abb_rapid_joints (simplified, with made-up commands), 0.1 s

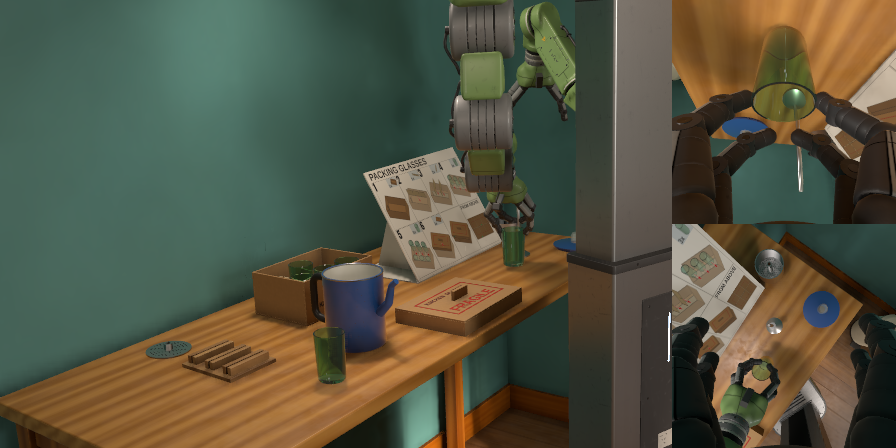R joints 7 -29 90 75 108 149 -131, 491 -293 374, 35 -22 -91, -55 -84 -1, 126, tips 18 -74 147, 18 74 147, -18 74 147, -18 -74 147. L joints -43 -10 49 58 32 -83 -84, 446 -184 114, 24 -40 -88, 86 51 0, 50, tips 19 33 146, 18 -34 147, -18 -14 142, -18 15 142. Torso joints 821. Base. Camera -1169 1215 640, 85 -47 -23, -50 -87 -7
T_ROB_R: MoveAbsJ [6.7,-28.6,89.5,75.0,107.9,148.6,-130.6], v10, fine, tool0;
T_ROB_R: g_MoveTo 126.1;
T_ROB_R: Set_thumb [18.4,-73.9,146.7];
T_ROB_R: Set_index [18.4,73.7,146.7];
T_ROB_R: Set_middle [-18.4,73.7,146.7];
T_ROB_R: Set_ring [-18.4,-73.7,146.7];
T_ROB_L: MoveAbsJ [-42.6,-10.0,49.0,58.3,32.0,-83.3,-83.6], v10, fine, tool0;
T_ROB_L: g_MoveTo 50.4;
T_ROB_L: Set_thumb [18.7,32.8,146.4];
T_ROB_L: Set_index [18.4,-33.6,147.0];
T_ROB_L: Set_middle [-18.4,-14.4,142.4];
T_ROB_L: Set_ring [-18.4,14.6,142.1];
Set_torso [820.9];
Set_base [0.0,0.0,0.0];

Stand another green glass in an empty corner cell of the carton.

T_ROB_R: MoveAbsJ [6.7,-28.7,89.6,75.1,107.9,148.6,-130.5], v10, fine, tool0;
T_ROB_R: Set_thumb [18.4,-73.8,146.7];
T_ROB_R: Set_index [18.4,73.6,146.7];
T_ROB_R: Set_middle [-18.4,73.6,146.7];
T_ROB_R: Set_ring [-18.4,-73.6,146.7];
T_ROB_L: MoveAbsJ [-37.9,-16.6,53.7,63.8,35.0,-88.4,-83.7], v300, fine, tool0;
T_ROB_L: g_MoveTo 35.4;
T_ROB_L: Set_thumb [18.6,15.3,141.8];
T_ROB_L: Set_index [18.4,-6.1,139.1];
T_ROB_L: Set_middle [-18.4,-8.2,140.3];
T_ROB_L: Set_ring [-18.4,8.5,140.0];
